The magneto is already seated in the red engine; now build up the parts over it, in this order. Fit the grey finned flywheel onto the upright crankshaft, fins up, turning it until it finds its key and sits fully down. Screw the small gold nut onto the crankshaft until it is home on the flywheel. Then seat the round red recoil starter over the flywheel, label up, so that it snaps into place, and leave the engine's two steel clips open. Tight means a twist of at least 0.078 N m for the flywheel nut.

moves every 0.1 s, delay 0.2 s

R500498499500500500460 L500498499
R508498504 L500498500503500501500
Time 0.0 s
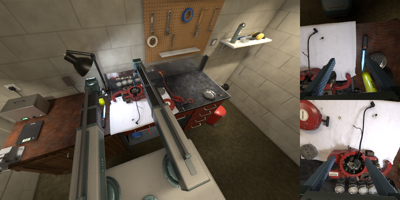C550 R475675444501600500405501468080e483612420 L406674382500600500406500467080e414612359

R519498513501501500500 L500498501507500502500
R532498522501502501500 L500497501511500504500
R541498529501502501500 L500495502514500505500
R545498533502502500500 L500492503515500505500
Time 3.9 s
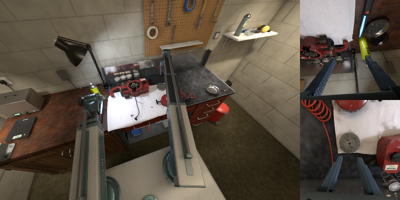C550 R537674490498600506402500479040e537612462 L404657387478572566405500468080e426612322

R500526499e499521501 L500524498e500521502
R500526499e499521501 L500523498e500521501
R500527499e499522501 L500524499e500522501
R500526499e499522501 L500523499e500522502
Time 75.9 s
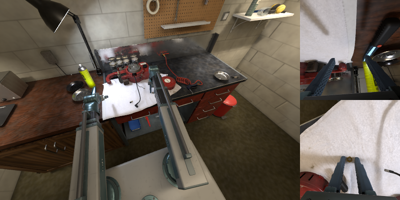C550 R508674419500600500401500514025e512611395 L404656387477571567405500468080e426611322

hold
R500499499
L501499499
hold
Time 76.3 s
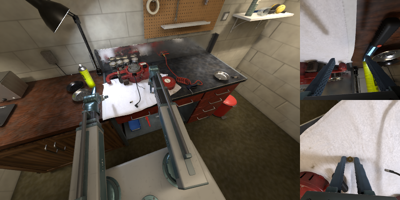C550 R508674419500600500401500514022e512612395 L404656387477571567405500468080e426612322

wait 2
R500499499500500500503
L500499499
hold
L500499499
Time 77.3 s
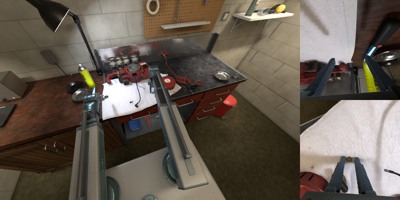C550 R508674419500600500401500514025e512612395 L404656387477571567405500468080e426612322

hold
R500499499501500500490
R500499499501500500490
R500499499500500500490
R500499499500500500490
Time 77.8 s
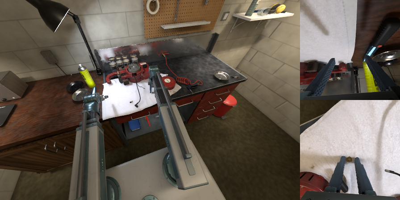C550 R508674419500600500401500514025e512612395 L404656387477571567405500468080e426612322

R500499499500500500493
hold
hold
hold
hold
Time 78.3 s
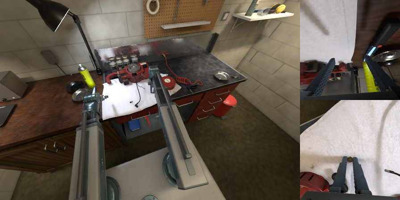C550 R508674419500600500401500514015e512612395 L404656387477571567405500468080e426612322

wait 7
R500497499 L500497499
R500492499e501493500 L500492499e500493500
R500485499e501487500 L500485499e500487500
R500482499e501483500 L500482498e500483500
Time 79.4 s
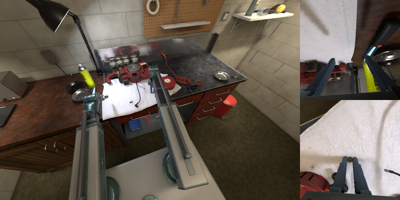C550 R508674419500600500401500514014e512612395 L404656387477571567405500468080e426612322

R500485499e501487500 L500485498e500487500
hold
hold
hold
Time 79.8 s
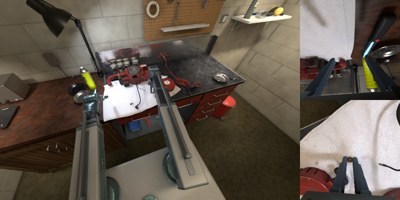C550 R508674419500600500401500514014e512612395 L404656387477571567405500468080e426612322

L501499499
hold
R501498499501500501500
R501498498504500502500
R501498498508500504500
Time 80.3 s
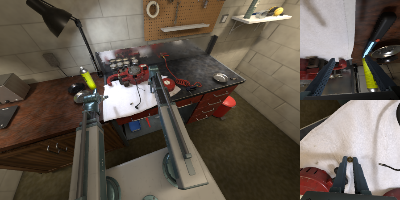C550 R508674419500600500401500514014e512612395 L404656387477571567405500468080e426612322

R501496498512500505500
R501494498514500506500
R500492498515500507500
R501490498515500507500
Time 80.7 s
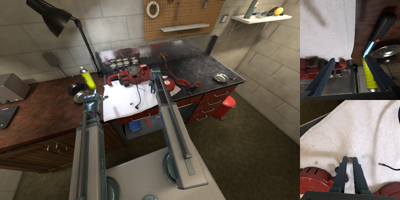C550 R508673419493598516401490513014e516612384 L404656387477571567405500468080e427612322

R501488498515500506500
R501486498515500506500
R501484498514500506500
R501484498513501506500
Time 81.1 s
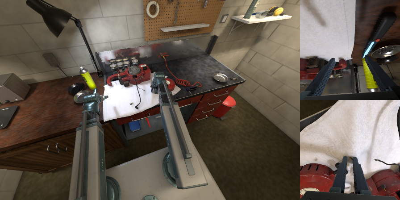C550 R509669419483591538403478509014e522612371 L404656387477571567405500468080e426612322

R501486498511500505500
R501488498508500504500
hold
hold
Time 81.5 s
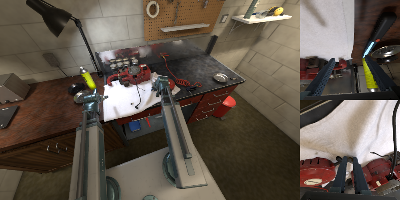C550 R509663418477583552405470505014e526612361 L404656387477571567405500468080e426612322

hold
hold
hold
R500498498
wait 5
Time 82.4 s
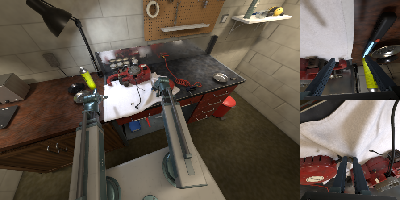C550 R509663418476582552405469505014e526612361 L404656387477571567405500468080e426612321

R501498497
R501498495
R502498493
R502498492
R502498493
R502498494
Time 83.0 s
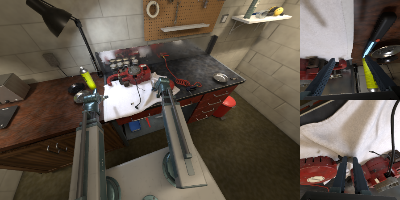C550 R509663416476582552405469505014e526612359 L404656387477571567405500468080e426612321

hold
R501498495
hold
L500498499
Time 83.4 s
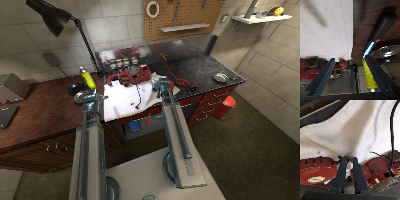C551 R510663416476582552405469505014e526612358 L404656387477571567405500468080e427612321

hold
hold
hold
hold
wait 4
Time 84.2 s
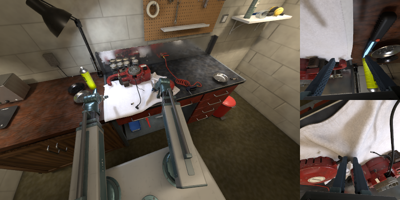C550 R510663416476582552405469505014e526611358 L404656387477571567405500468080e427611321

hold
R500503498496499498500
R500508499492499496500
R499512500489500495500
R499514501487500494500
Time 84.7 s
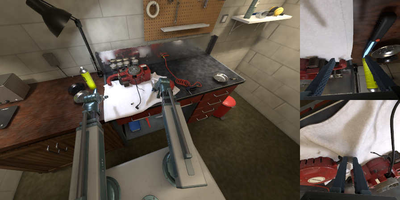C550 R510664416478584549404471506014e525612361 L404656387477571567405500468080e426612321

R498513502485500494500
R498512502485500494500
R499509502485500493500
R499507502486500493500
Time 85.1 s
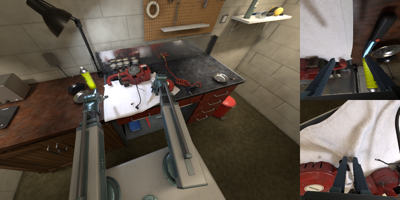C550 R509671417485594531402481511014e520612375 L404656387477571567405500468080e426612322

R499505502486500494500
R499503502486499494500
R499501502488499495500
R499499501492500496500
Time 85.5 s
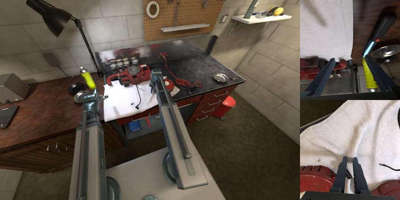C550 R509674418494599513401492513014e516612386 L404656387477571567405500468080e426612322

R500499499496500498500
hold
hold
hold
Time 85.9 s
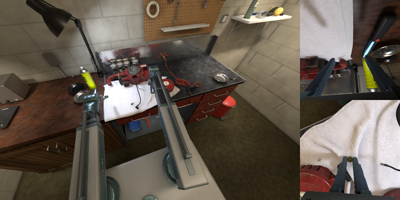C550 R508674419500600499401500513014e512612395 L404656387477571567405500468080e427612322

R500498500503500501500 L511499504500502501460
R500498501506500502500 L524499511499505501460
R500497500510501504500 L537500517499508502460
R500496500512501505500 L546500521499511502500
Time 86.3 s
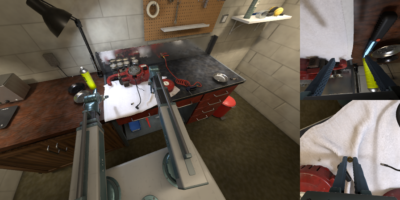C550 R508674419499600502401499513014e513612392 L408656389478571567405499470080e430612324

R500494500514500505500 L553499525499512502460
R499491501515500505500 L556499527499513502460
R500489501515500506500 L558499528499514503465
R500487501515500506500 L559498527500514503500
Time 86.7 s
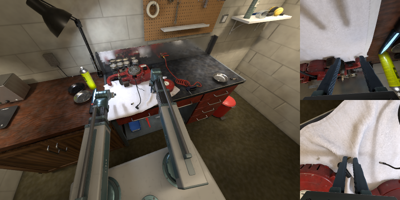C550 R508673419493598518401490513014e516612384 L425656398485571569402496483043e438612330

R500485501515500506500 L558498527501513502500
R499483500515500506500 L558497527501513502500
R499482500515501505500 L558497528501513503500
R500482501514501505500 L557497527502514503500
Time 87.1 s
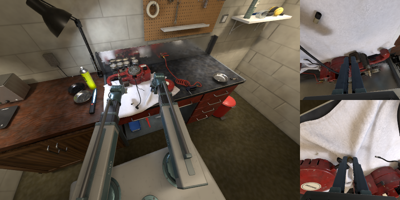C550 R508668420483589542403478509014e522612368 L454656412498571570401491506006e457612345

R500484501511500504500 L556496527502513503500
R500487500508500503500 L554497526501513503500
R499490499505500502500 L548502522498512503500
R499493498 L539507518494510504500
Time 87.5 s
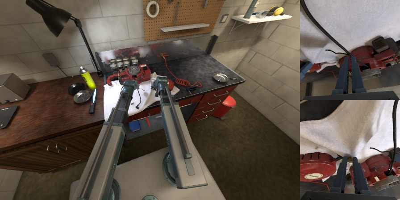C550 R508661421478579557405470504014e524612360 L479656425508570571404485525006e472612357

R500496498501500500500 L527515512489508506500
L515522507484507506500
L506525503480505507500
R499498499 L501524501477505507500
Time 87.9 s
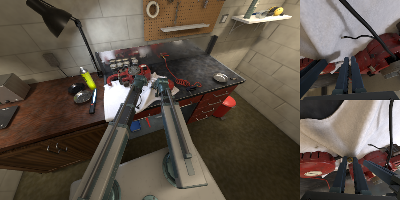C550 R508660421477577560405469503014e524612359 L494661432512579560410483540006e482612372

L500521500476505507500
L500516500476505507500
L500510500478504506500
L500505500481504505500
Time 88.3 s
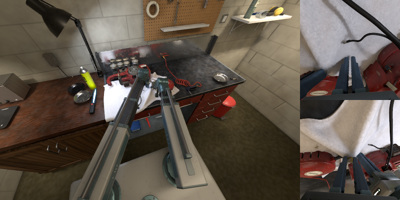C550 R507660421477577560405469504014e524612359 L495672433506596529415490552006e486612393

L500502499485503503500
L500499499490502502500
L499498499495501501500
hold
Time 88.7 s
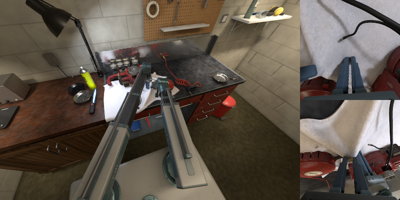C551 R507660421477577560405469504014e524612359 L495674433501600505418498558006e489612406

hold
hold
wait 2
R499497497
hold
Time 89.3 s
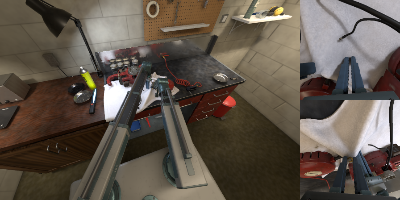C550 R507660421477577560405469503014e524612359 L495675434500600500419500559006e490612409

hold
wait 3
R500498499
R500499499 L500499498
R500500498 L500500498
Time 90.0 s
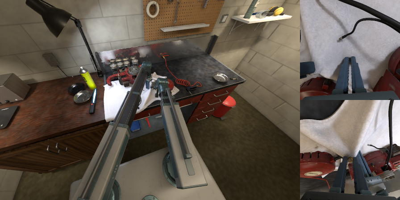C550 R507660420477576560405469503014e524612358 L495675434500600500419500559006e490612409

R500500498 L500501499
R499500499 L499501499
R499501499 L499502499
R499502498 L499502499
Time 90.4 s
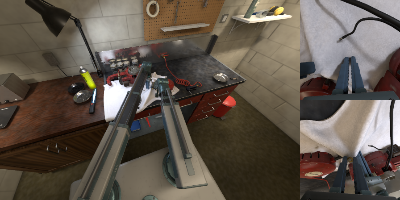C550 R507660420477577560405469503014e524611358 L495675433500600500419500559006e490611409

R500502498 L500503499
R500502499 L500503499
R500502499 L500503499
R499503499 L499503499
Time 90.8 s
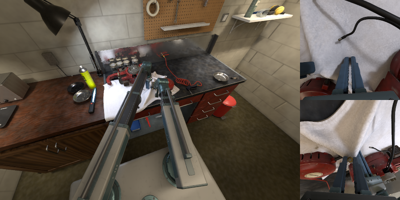C550 R507660421477576560405469503014e524612358 L495675434500600500419500559006e490612409

R499503498 L499503499
R500503498 L499503499
R500502499 L500503498
R500502499 L500503498
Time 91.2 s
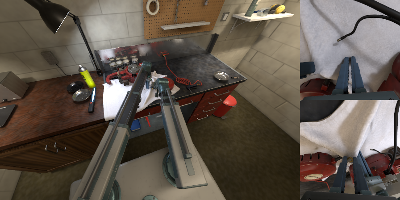C550 R507660420477577560405469503014e524611358 L495674434500600500419500559006e490611409

R499502499 L500503499
R499502499 L500502499
R500502499 L500502499
R500499500 L500499500
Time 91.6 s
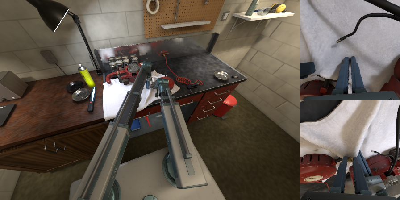C550 R507659421477576560405469503014e524612359 L495674434500600500419500559006e490612409

hold
hold
L500499499
hold
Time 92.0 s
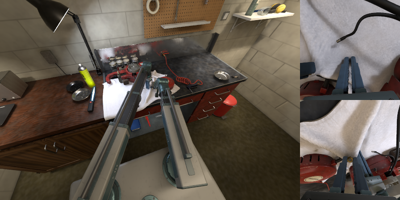C550 R507660421477576560405469503014e524612359 L495674434500600500419500559006e490612409

hold
R500498498501500500500
R501497497501500501500
R502496497502500502500
R503495496502500502500
R504495495502499502500
